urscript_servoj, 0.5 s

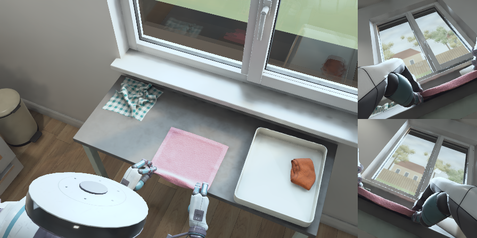R joints 80 55 -108 135 -65 -82 114, 544 -84 26, 83 26 -50, 51 0 86, 1, tips 21 47 154, 29 68 156, 6 68 154. L joints 30 57 -52 136 -73 -54 109, 541 131 30, 83 -26 -49, -51 -1 -86, 0, tips 21 -45 155, 30 -64 155, 6 -66 155. Torso joints 368. Base. Camera -32 -322 1315, 53 29 -80, 42 -91 -4
servoj([1.3906, 0.9523, -1.8821, 2.3515, -1.1431, -1.4388, 1.9843]) # right
rq_move(254) # right
set_thumb([0.021, 0.047, 0.154]) # right
set_index([0.029, 0.068, 0.156]) # right
set_middle([0.006, 0.068, 0.154]) # right
servoj([0.5264, 0.9872, -0.9054, 2.3663, -1.2695, -0.9420, 1.9007]) # left
rq_move(255) # left
set_thumb([0.021, -0.045, 0.155]) # left
set_index([0.030, -0.064, 0.155]) # left
set_middle([0.006, -0.066, 0.155]) # left
set_torso([0.368])
set_base([0.000, 0.000, 0.0000])

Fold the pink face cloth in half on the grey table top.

servoj([1.6336, 1.0286, -1.7233, 2.4804, -0.4211, -1.2503, 1.8865]) # right
rq_move(255) # right
set_thumb([0.023, 0.065, 0.148]) # right
set_index([0.029, 0.052, 0.150]) # right
set_middle([0.006, 0.065, 0.152]) # right
servoj([0.8399, 1.0515, -0.8511, 2.4931, -0.3505, -0.9850, 1.5337]) # left
set_thumb([0.023, -0.067, 0.148]) # left
set_index([0.029, -0.055, 0.151]) # left
set_middle([0.006, -0.060, 0.153]) # left
set_base([0.000, 0.000, 0.0001])
